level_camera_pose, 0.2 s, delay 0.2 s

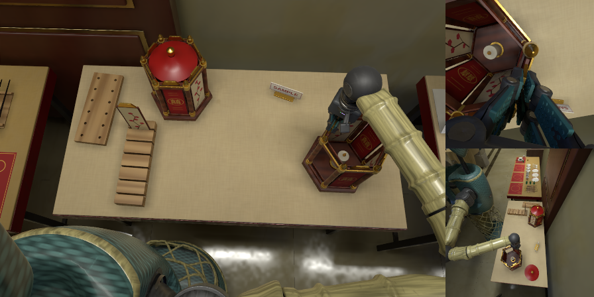R 325 975 434, 0 100 0, -85 0 53, 4. Base. Camera 1252, -1 94 34, 100 1 0
R581744359500600500415500553004 B500500500

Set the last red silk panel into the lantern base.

R581748358500600501415500553000
